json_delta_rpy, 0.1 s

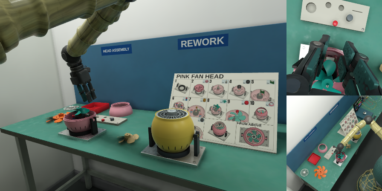R 729 145 172, 28 -2 -96, -7 -100 0, 28. Base. Camera 84 -605 366, 82 53 -21, 53 -85 -7

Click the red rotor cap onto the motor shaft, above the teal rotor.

{"arm": {"position": {"x": 16.4, "y": 1.2, "z": -10.1}, "rotation": {"roll": 0.2, "pitch": 3.3, "yaw": 1.0}}}
